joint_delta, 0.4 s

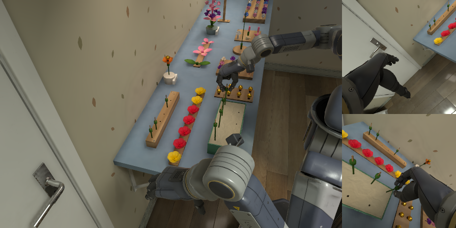R joints 64 67 -95 112 45 -63 37, 477 -192 156, 0 0 -100, 97 25 0, 12, tips 15 32 125, 24 60 126, 6 58 125, -10 40 65, -21 39 58. L joints 90 51 -37 119 67 -111 -4, 334 421 303, 0 0 -100, -100 0 0, 96, tips 15 12 123, 21 -106 124, 4 -106 125, -13 -107 122, -28 -104 102. Torso joints 591. Base. Camera 148 676 872, 43 -59 -69, -84 -54 -6

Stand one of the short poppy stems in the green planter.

R500500500500500500500508t500497500i500505500m500506500r500500501l500500501
